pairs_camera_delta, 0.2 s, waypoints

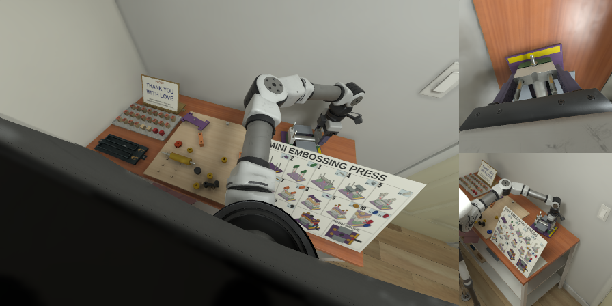R 421 -79 732, 0 55 83, -13 83 -55, 75. Base. Head 22 56. Camera 641, 0 -56 -83

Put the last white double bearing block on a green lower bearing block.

position x=+0 y=+2 z=+3 grip=-10 | base forward=+0 left=+0 turn_left=+0.0
